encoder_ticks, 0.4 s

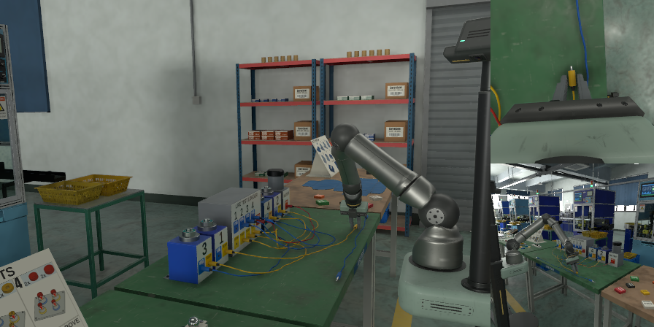R joints 10 51 -52 109 54 24 0, 367 -462 15, -1 -42 -91, -100 1 0, 18. Torso joints 518. Base. Camera 52 1442 587, 40 -91 -15, -92 -40 -3
2159,2632,1458,3283,2668,2324,2046,18,518,0,0,2048

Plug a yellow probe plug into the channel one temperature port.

2146,2612,1439,3287,2648,2339,2045,0,519,0,0,2048
